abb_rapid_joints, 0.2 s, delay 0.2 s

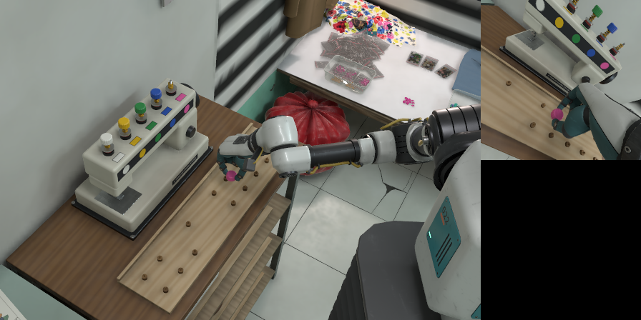R joints -15 41 112 11 -66 51, 384 -439 100, 0 0 -100, 86 -51 0, 10, tips 15 29 124, 16 63 125, 7 44 64, -10 41 57, -21 41 52. Torso joints 390. Base. Camera 439 495 1207, -5 -66 -75, -100 0 7
MoveAbsJ [-14.9,41.3,112.1,11.5,-65.8,50.8], vmax, fine, tool0;
g_MoveTo 10.0;
Set_thumb [15.3,28.7,124.3];
Set_index [15.5,63.5,125.4];
Set_middle [6.8,43.9,63.7];
Set_ring [-9.5,40.9,57.3];
Set_little [-21.3,40.8,51.7];
Set_torso [389.6];
Set_base [0.0,0.0,0.0];

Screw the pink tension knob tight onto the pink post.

MoveAbsJ [-8.2,62.8,105.8,44.0,-55.3,29.5], vmax, fine, tool0;
g_MoveTo 0.0;
Set_thumb [16.9,45.3,119.5];
Set_index [18.2,46.8,119.5];
Set_middle [6.8,44.9,62.2];
Set_ring [-10.5,41.7,56.5];
Set_little [-21.0,40.8,51.5];
